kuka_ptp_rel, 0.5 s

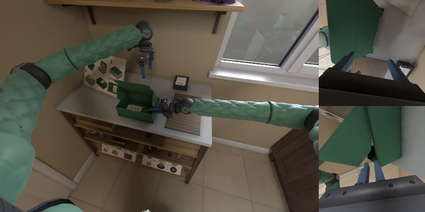R joints 73 36 -98 113 81 -14 78, 661 128 112, 11 90 -42, -6 -42 -91, 16. L joints 81 42 -72 102 85 -103 -39, 794 179 294, 0 0 -100, 99 -14 0, 96. Torso joints 769. Base. Camera 147 12 671, 70 10 -70, 15 -99 0

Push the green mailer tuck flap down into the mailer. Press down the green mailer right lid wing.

R: PTP_REL {A1 -0.96, A2 0.03, A3 0.79, A4 0.13, A5 -3.19, A6 -0.25, A7 2.36}
R: GRIP(16.1)
L: PTP_REL {A1 -3.05, A2 3.59, A3 0.00, A4 7.51, A5 -0.71, A6 1.41, A7 3.65}
